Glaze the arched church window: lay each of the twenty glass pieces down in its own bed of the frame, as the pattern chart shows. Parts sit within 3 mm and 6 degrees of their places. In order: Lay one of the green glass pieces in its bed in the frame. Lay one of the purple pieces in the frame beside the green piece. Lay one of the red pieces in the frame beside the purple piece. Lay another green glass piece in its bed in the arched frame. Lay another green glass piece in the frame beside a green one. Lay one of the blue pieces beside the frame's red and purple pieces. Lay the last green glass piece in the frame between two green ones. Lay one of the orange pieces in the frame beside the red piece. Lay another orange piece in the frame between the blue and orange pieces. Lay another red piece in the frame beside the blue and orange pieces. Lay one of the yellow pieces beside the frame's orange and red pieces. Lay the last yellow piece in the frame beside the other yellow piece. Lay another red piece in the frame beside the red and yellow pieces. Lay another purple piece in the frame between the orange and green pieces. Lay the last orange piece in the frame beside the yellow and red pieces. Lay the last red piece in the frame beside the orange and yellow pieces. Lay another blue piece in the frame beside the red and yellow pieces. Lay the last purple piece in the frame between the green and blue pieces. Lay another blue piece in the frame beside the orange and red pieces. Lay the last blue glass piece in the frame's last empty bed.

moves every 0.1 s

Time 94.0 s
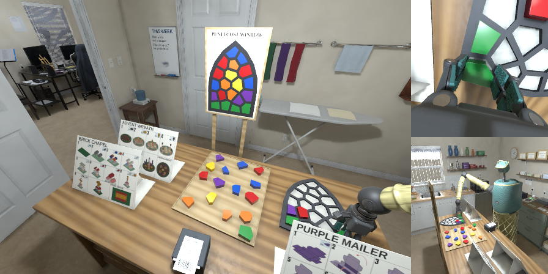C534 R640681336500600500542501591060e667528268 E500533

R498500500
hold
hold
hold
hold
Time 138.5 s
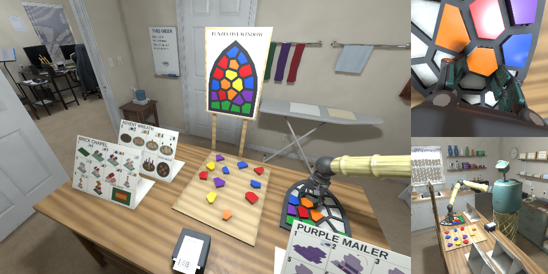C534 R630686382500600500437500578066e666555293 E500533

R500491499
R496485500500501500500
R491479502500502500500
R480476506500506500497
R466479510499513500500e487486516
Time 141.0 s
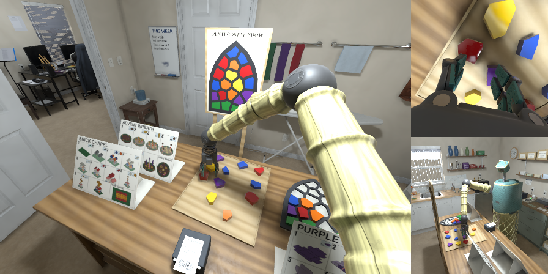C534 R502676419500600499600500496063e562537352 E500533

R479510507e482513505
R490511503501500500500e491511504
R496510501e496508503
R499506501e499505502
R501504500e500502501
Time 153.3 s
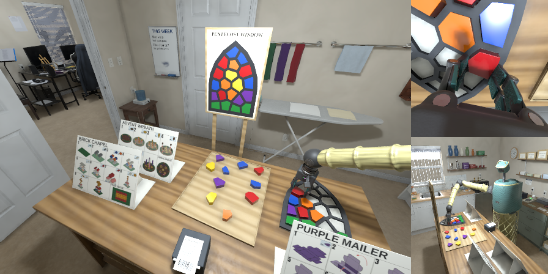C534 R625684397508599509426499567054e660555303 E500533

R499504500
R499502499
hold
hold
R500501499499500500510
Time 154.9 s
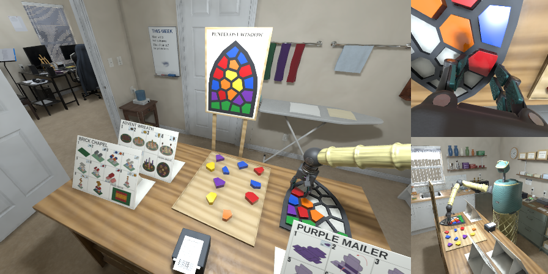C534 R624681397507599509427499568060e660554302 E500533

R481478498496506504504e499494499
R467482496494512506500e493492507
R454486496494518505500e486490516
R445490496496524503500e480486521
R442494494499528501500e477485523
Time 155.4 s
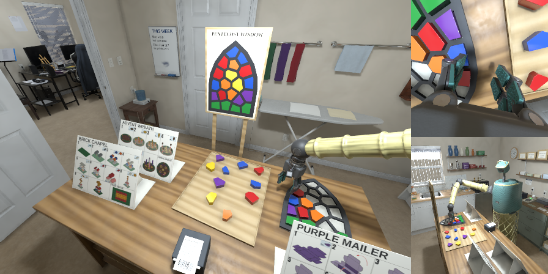C534 R601673395500600500453500588064e655549307 E500533

R442497494500531500500e473484525
R442498494500533501500e469483527
R443499495500534501500e467484527
R444500495500534501500e465485527
R444500495499534500500e463486527
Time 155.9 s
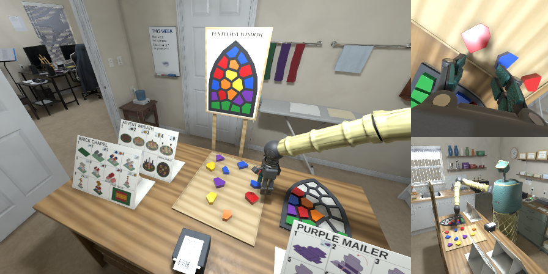C534 R570673392500600500514500599064e637539322 E500533

R444499495499535500500e460486526
R444499495500535501500e457485525
R443499495501534501500e454485524
R442499494500533500500e450486523
R441500494500531500500e448489522
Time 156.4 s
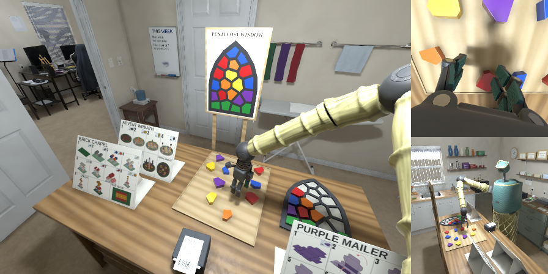C534 R538673389501600500571500570064e612531336 E500533

R442501495500529501500
R446503495500525501500
R451505495500520500500e453497515
R458507496500513500500
R468510498500506501500
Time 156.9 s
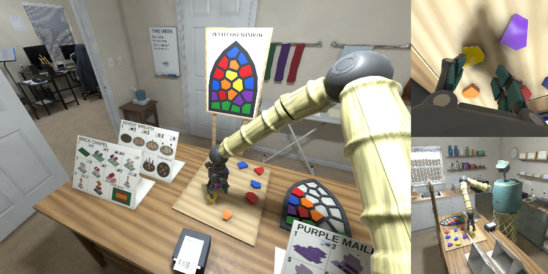C534 R512676386501600500592499539064e585528345 E500533

R479512498
R490513498
R497510500
R499506500
R500503500
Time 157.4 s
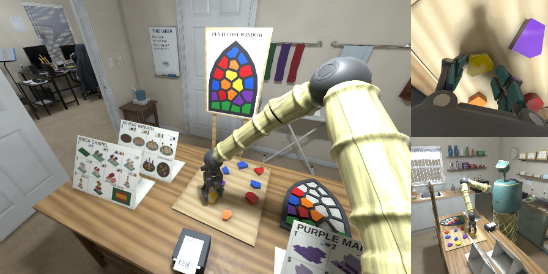C534 R507681385500600500592500539064e578531348 E500533

R500502500
hold
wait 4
R501500500
hold
hold
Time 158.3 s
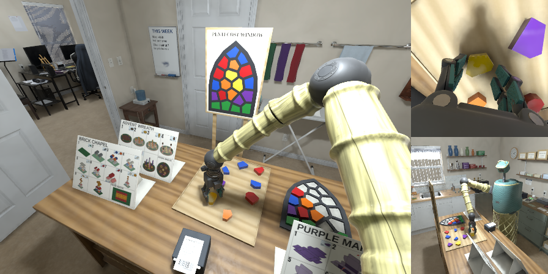C534 R508681386500600500592500539064e578532348 E500533

hold
R500503500
R500506500
R500509500e500507503
R500509500e500508503
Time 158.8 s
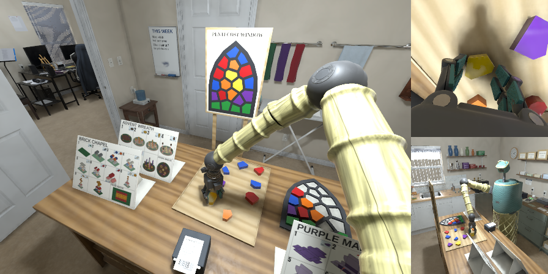C534 R508684386500600500592500539064e577534349 E500533

R500506500
R500503500
hold
R500501499
R500501500500500500479
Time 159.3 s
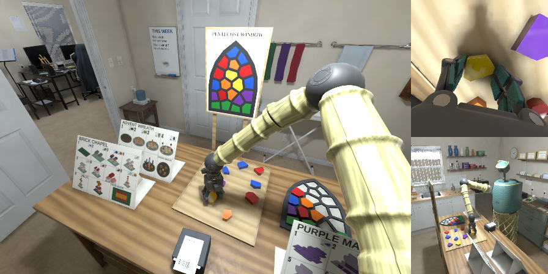C534 R508686386500600500592500539064e577535350 E500533

R499500500
hold
hold
hold
hold
R500494500
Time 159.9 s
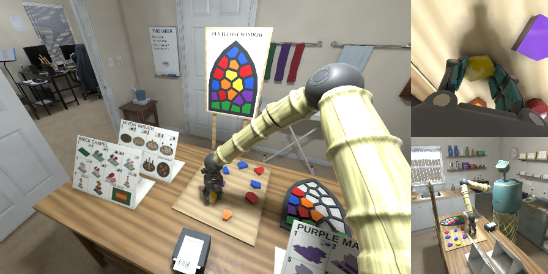C534 R508686386500600500592500539055e577535350 E500533

R500488500
R501479499
R505473499500499500500e514484490
R520473500500495500500e528486487
R538478500500491500500e541490484
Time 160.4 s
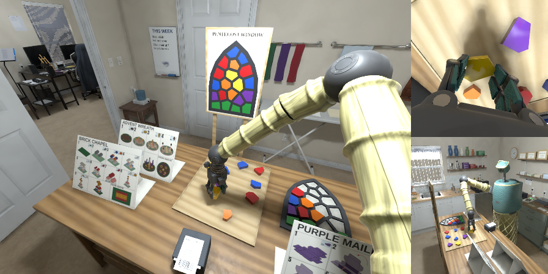C534 R514673386500600500590500544055e584528345 E500533

R551485500500488500500e550495482
R557491501500485500500e553500480
R559495500499482500500e554505479
R559498500499480499500e553508478
R559499501500479499500e551509476
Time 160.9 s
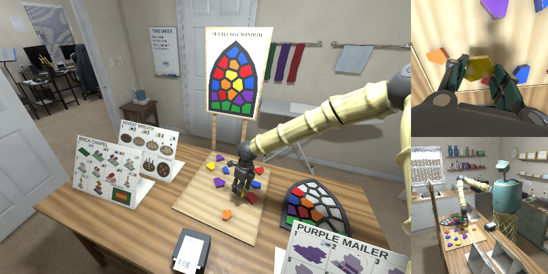C534 R546670386500600500571501570055e613528334 E500533

R561500500500478499500e550510473
R560500500500477500500e548511471
R560500500500477500500e545512470
R560500501500477499500e543513469
R559499501501477499500e540514469
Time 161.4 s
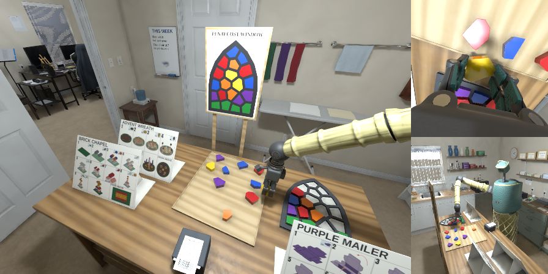C534 R580670387500600500534500594055e640535318 E500533

R559499501501477500500e537514468
R560499500500478499500e534515468
R560500500500479499500e531516469
R559500501500480499500e528516470
R558501501500482499500e524516472
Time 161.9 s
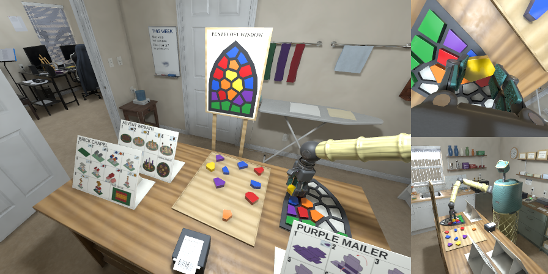C534 R613670387500600500494500600055e659545300 E500533

R557503501500484500500e521516475
R553506501500488500500e517515479
R546509501501492499500e512514486
R532514500e507512493
R519516501500499499500
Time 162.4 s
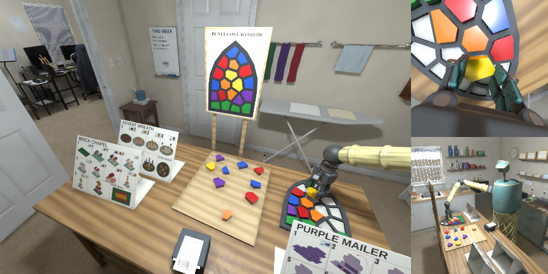C534 R637676388500600500478500598055e667553290 E500533

R507516501
R500512500
R498507499
R499504499
hold
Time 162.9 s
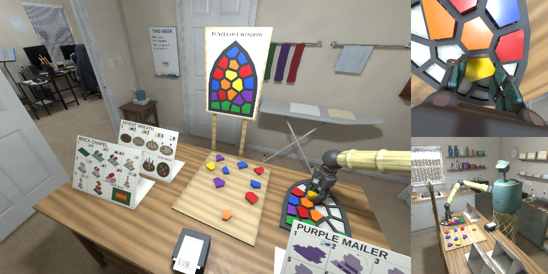C534 R639682388500600500478500597055e667555293 E500533

R499500501
hold
hold
hold
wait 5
R498500499
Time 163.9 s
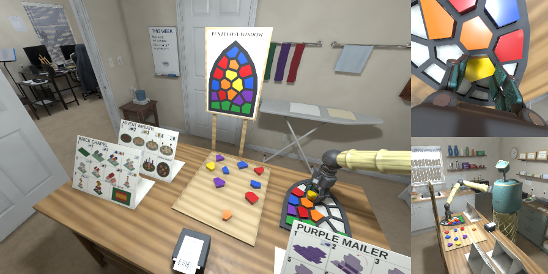C534 R639682388500600500478500597055e667555293 E500533

R498502499
hold
R499501500
R499503500
R499505499
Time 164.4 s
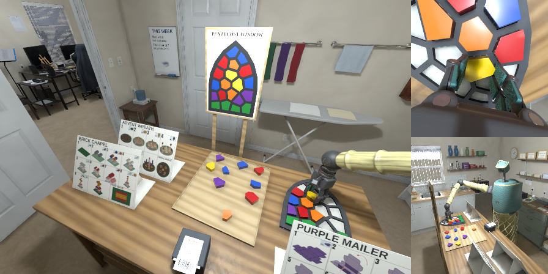C534 R638683388500600500478500597055e666555294 E500533

R500505499
R500504500
R499502500
hold
hold
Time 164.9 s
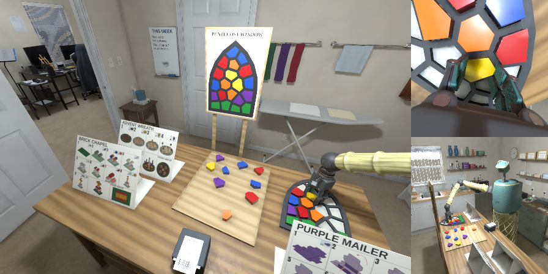C534 R639685388500600500478500597055e666556295 E500533

R499501500500500500510
R499501500500500500506
hold
hold
R499496499
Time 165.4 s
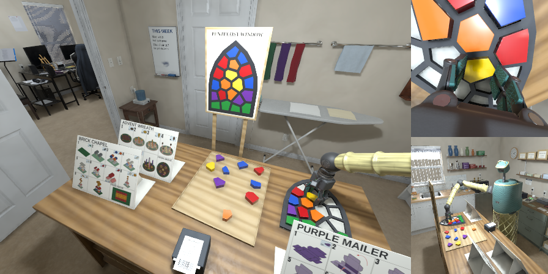C534 R638686388500600499478500597061e666556295 E500533

R499490499
R497484501e503497493
R492479503
R482478508500501500520
R467481514500502500500
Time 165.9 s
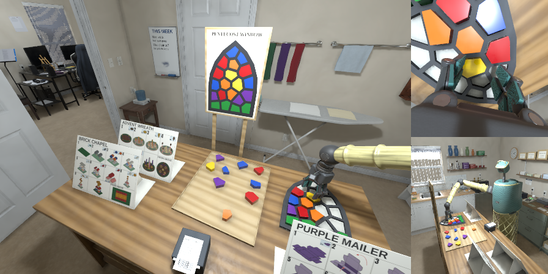C534 R633676391500600500479500598074e665553294 E500533

R456487519500504500500e480487527
R448490523500505500500e474489535
R445494524500505500500e470491538
R445497525500505500500e467493539
R445499525500505500500e465495539
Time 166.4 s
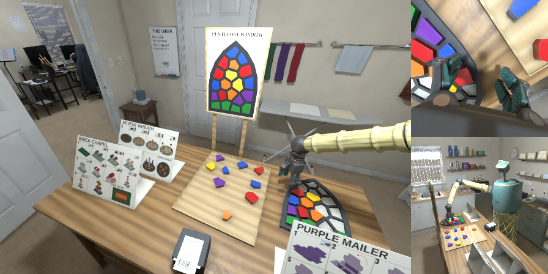C534 R604673404500600500488500599081e650547312 E500533

R445500525500506500500e464497537
R444499525500507500500e463498535
R444499525501506500500e461498533
R444498525501506500500e460500532
R445499524500507500500
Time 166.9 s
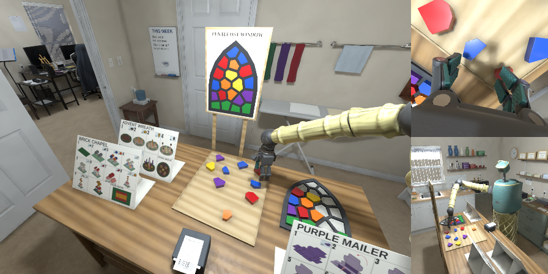C534 R573673417501600499500501600081e629546332 E500533

R445499525501507501500
R444500525501506501500e457505527
R445499525501506500500e457507525
R445499525500506500500e455509524
R445500526501505500500e454510522
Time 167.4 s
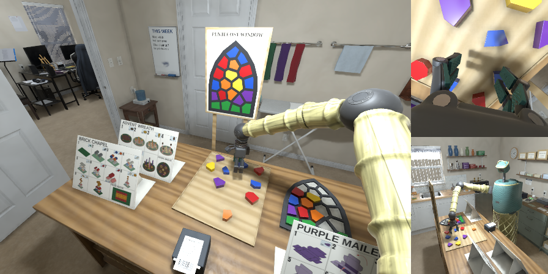C534 R542673431500600499512501599081e604549347 E500533

R445502525501505500500e454513520
R447503523501504500500e455515518
R453506521501503500500e458517516
R461508518501502500500
R470510514
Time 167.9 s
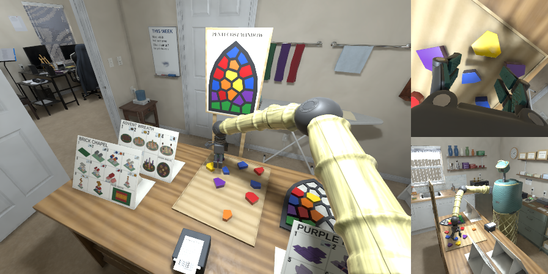C534 R516677442500600499519501598081e580558356 E500533

R481512509
R491512505
R498510502
R500506500
R500503500
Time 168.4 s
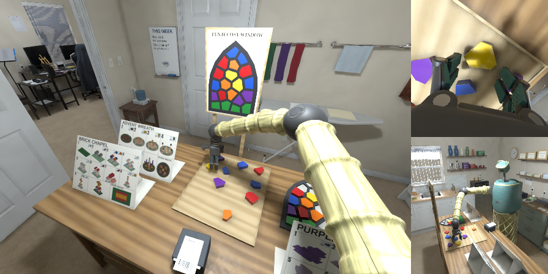C534 R512682444500600500518500598081e573563358 E500533

hold
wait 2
R500500499
hold
R500501499
R500504499
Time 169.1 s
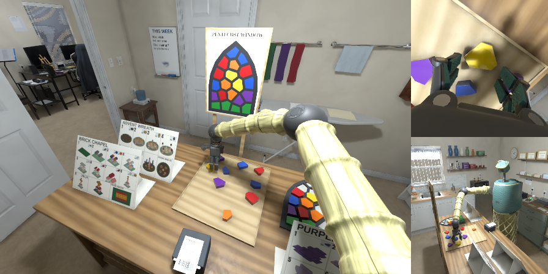C534 R513682444500600500518500598081e573563358 E500533

R499507498
R499509499500499500500
R500509499
R500506500
R500503500
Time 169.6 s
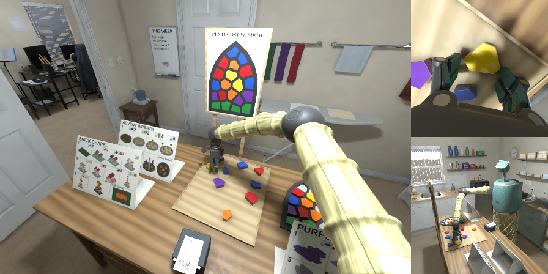C534 R512686443500600500518500598081e573566359 E500533

hold
R499499500500500500479
R499499500
hold
hold
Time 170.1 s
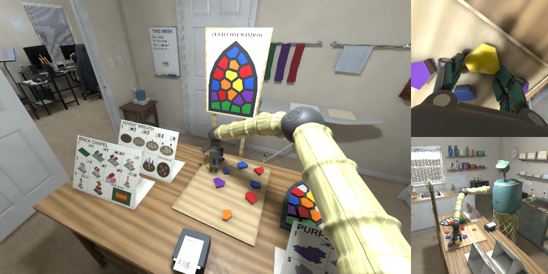C534 R512686443500600500518500598071e572566359 E500533

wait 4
R501501500
hold
hold
R500496500e503499499
R500489499e506495498
R501479499
R504473497
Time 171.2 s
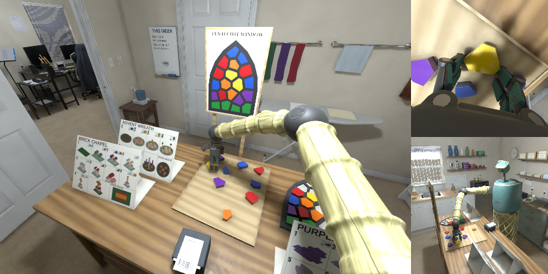C534 R513682443500600500518500598071e574563358 E500533

R517473490500501500500
R532477482
R543483476499501501500
R549489472499502501500e547479482
R551493471499502500500e548482480
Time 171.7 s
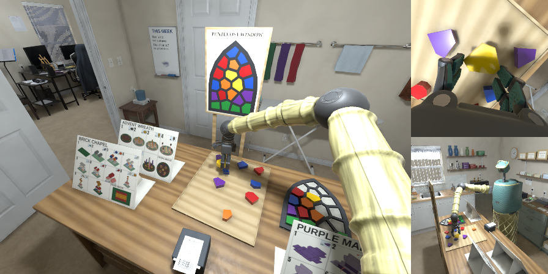C534 R531671434500600501520499598071e592549351 E500533

R552496470499502500500e546483478
R551498470499502500500e544486477
R552500470499502500500e544489475
R551499471499503500500e542490474
R551500470499503500500e540491473
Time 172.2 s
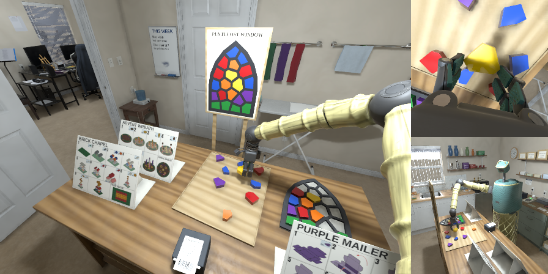C534 R559670418500600500524500597071e617541338 E500533

R552500470499502500500e540492471
R551499470500502500500e540495469
R551499471500503500500e538496468
R552500471499503499500e538498466
R551499470499503499500
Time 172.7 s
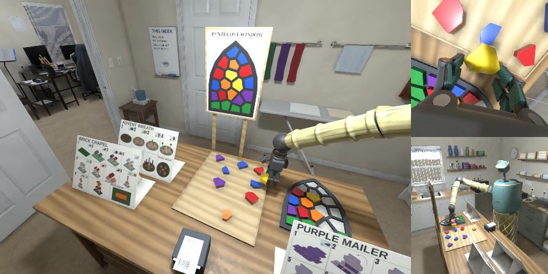C534 R588670402500600500529500596071e639538320 E500533

R551500470
R551499471500502500500e535503461
R551499471499503500500e535506459
R551500471e533507458
R550501472500502500500e531510458
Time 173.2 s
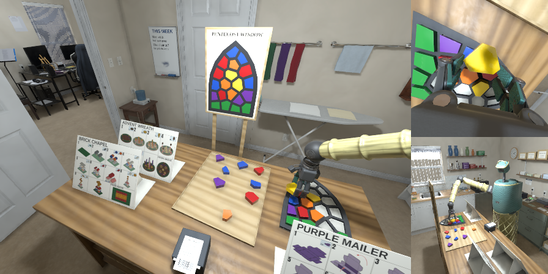C534 R617670386499600500533500595071e658540298 E500533

R550503472e529511457
R549504472500502499500e526513459
R545506475e522514463
R539509478e517515470
R528513484e511513481
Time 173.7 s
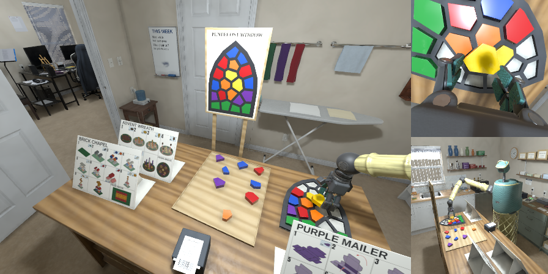C534 R643674372500600501535500594071e672548276 E500533

R517516491e505510494
R507515497e501506502
R501512499
R498507500500500500500
R498503500
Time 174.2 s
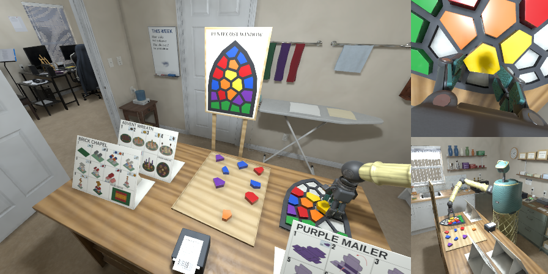C534 R647682369500600500535500594071e673551276 E500533

hold
hold
R500500500
hold
hold
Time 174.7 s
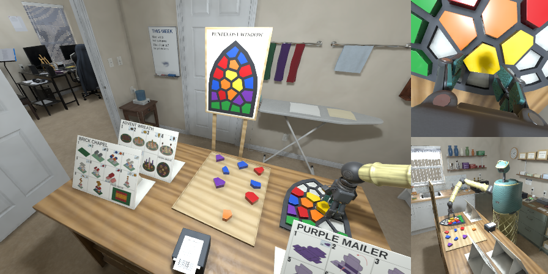C534 R648683369500600500535500594071e673552276 E500533

hold
hold
hold
hold
R499498500
hold
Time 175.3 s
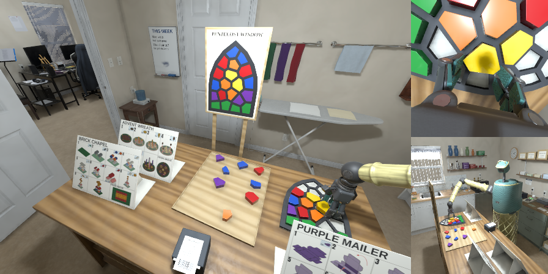C534 R648682369500600500535500594071e673552276 E500533

hold
hold
R499499499
R499501499
hold
R499501500
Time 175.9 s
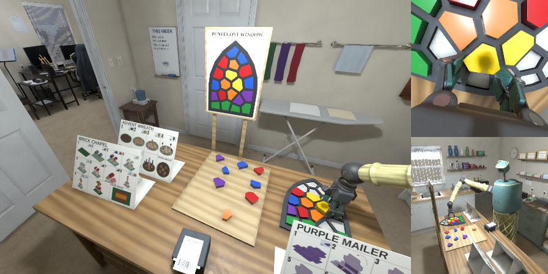C534 R648683369500600500535500594071e673552277 E500533

R499502500
R499504500
R499505500
R500504499
R500502499
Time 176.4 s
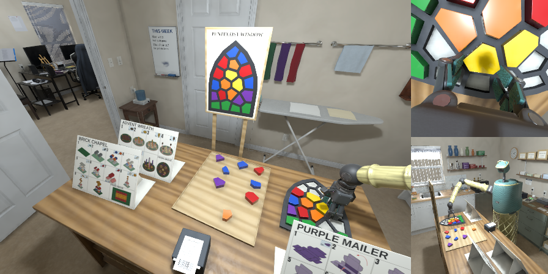C534 R648685369500600500535500594071e673552278 E500533

hold
hold
R499499500500500500510
R499499500500500500507
hold
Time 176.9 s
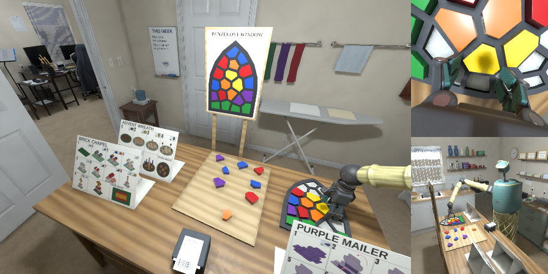C534 R648685369500600500535500594078e673552278 E500533

hold
R499497500
R499492500
R497485501500501500500e502497493
R494479504500502500500e500494496
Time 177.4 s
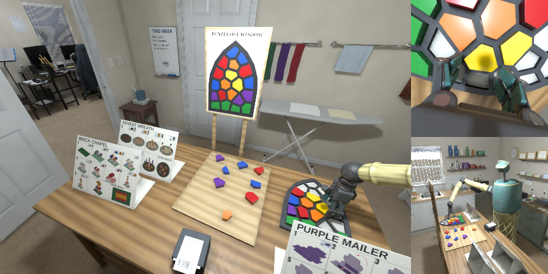C534 R647681370500600500536500593078e673552276 E500533

R487477513500508500482e493487509
R476480524499516500500e484482526
R468485533499524500500e476481539
R463490538500530499500e471482545
R462492537500533500500
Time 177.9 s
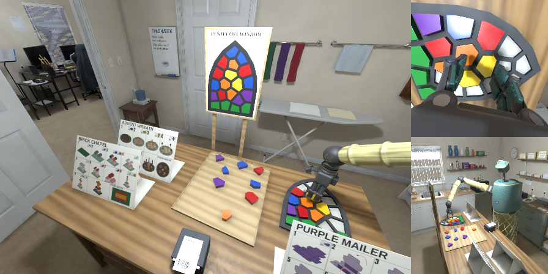C534 R631673385500600500571500571060e663542291 E500533

R464494535500535500500
R468497534500535500500
R470499533500535500500e468493537
R470500533501535500500
R469499532501535500500
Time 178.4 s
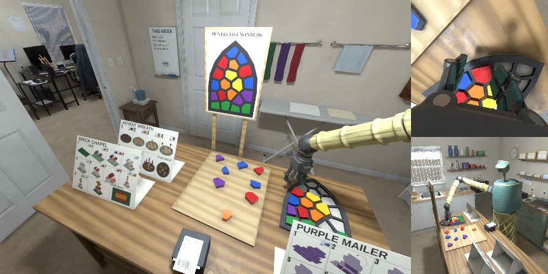C534 R614672404500600500599500511060e643537314 E500533

R467498532500535500500
R467499534501534500500e463499532
R466501536501534500500e461503532
R465502538500534500500e457505533
R464503538500531500500e456508532
